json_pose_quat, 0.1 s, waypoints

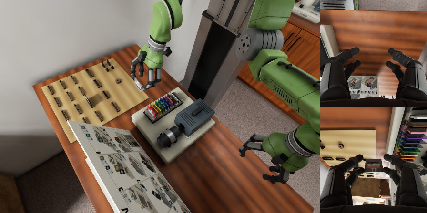R 360 -25 154, 31 -7 -95, 0 100 -8, 47, tips 19 -31 147, 18 31 147, -18 32 147, -18 -32 146. L 258 444 151, 0 0 -100, 0 100 0, 67, tips 18 41 146, 18 -41 146, -18 -41 146, -18 41 146. Base. Camera 600 329 623, -39 -39 -83, -78 62 8
{"right": {"position": [0.360, -0.025, 0.154], "rotation": [0.154, -0.008, 0.987, -0.038], "gripper": 0.047, "thumb": [0.019, -0.031, 0.147], "index": [0.018, 0.031, 0.147], "middle": [-0.018, 0.032, 0.147], "ring": [-0.018, -0.032, 0.146]}, "left": {"position": [0.258, 0.444, 0.151], "rotation": [0.002, 0.000, -1.000, 0.002], "gripper": 0.067, "thumb": [0.018, 0.041, 0.146], "index": [0.018, -0.041, 0.146], "middle": [-0.018, -0.041, 0.146], "ring": [-0.018, 0.041, 0.146]}, "base": [0.000, 0.000, 0.000]}

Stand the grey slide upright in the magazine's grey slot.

{"right": {"position": [0.301, 0.028, 0.161], "rotation": [0.150, -0.009, 0.988, -0.043], "gripper": 0.046, "thumb": [0.019, -0.032, 0.147], "index": [0.018, 0.030, 0.147], "middle": [-0.018, 0.028, 0.146], "ring": [-0.018, -0.029, 0.146]}, "left": {"position": [0.259, 0.444, 0.151], "rotation": [0.003, 0.000, -1.000, 0.001], "thumb": [0.018, 0.042, 0.146], "index": [0.018, -0.042, 0.146], "middle": [-0.018, -0.042, 0.146], "ring": [-0.018, 0.042, 0.146]}}
